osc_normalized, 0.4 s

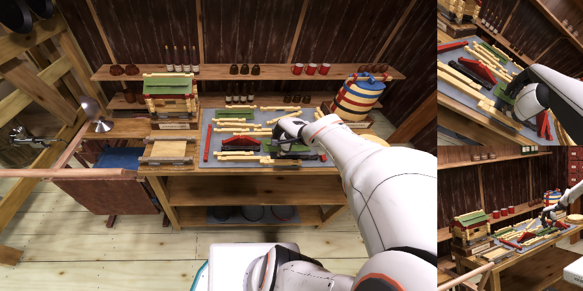R 499 -89 89, 14 0 -99, 99 -1 14, 25, tips 21 43 176, 33 90 178, 9 90 178, -14 57 93, -30 55 84. Base. Camera 19 156 634, 67 -1 -74, -1 -100 0

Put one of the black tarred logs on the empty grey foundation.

[0.003, -0.520, -0.022, 0.004, 0.185, -0.022, 0.63, 0.000, 0.000, 0.000, 0.000, 0.000, 0.000, 0.000, 0.000, 0.000, 0.000, 0.000, 0.000, 0.000, 0.000, 0.000, 0.000, 0.000, 0.000]
